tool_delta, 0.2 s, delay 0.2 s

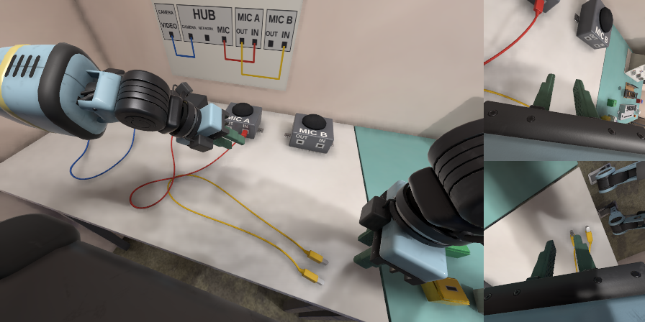R 207 321 86, -1 100 -1, -55 -1 -83, 30. L -20 293 321, 63 70 33, 77 -58 -25, 31. Base. Camera 435, 0 75 66, 100 0 0

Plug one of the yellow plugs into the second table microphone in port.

R500500500 L500500500 B482438501
